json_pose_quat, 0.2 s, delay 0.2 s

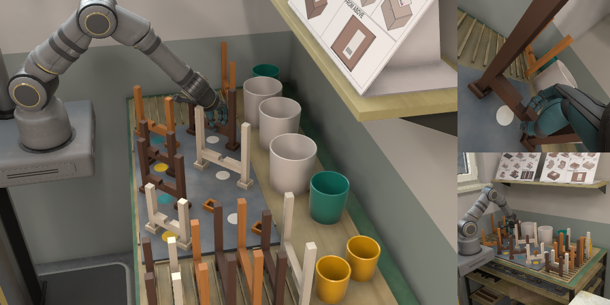R 538 66 81, 4 -2 -100, 71 70 1, 24, tips 13 21 105, 20 58 105, 5 58 105. Base. Camera 319 -1204 929, 16 79 -59, 98 -20 -1
{"arm": {"position": [0.538, 0.066, 0.081], "rotation": [0.024, 0.385, 0.922, -0.002], "gripper": 0.024, "thumb": [0.013, 0.021, 0.105], "index": [0.020, 0.058, 0.105], "middle": [0.005, 0.058, 0.105]}, "base": [0.000, 0.000, 0.000]}

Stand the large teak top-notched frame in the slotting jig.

{"arm": {"position": [0.541, 0.069, 0.111], "rotation": [0.024, 0.389, 0.921, -0.003], "thumb": [0.012, 0.021, 0.104]}}
